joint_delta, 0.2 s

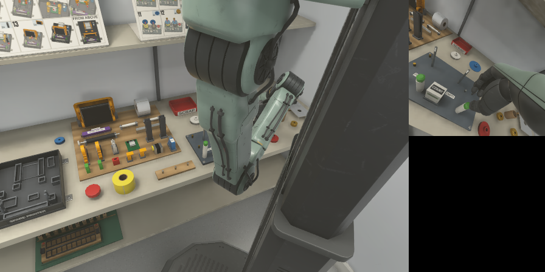R joints 103 10 112 31 -101 -48, 89 -476 115, -1 1 -100, 73 -68 -2, 21, tips 18 36 150, 31 76 150, 8 76 150, -13 48 79. Torso joints 626. Base. Camera -23 360 747, 26 -70 -67, -92 -40 6

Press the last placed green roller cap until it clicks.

R514502493482530535510t500494500i500506500m500506499r500500500 T501 B500500500
